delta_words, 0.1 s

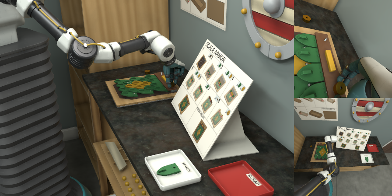R 76 699 1556, 0 100 -1, 46 1 89, 24, tips 14 26 124, 25 66 126, 6 65 126, -10 43 56, -22 41 51. Base. Camera 748, -2 44 90, 100 4 0

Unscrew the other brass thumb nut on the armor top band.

R left 1 near 1 tipaway 1 cw 20 open 7t500497500i500504500m500503500r500499500l501500500 B500500500
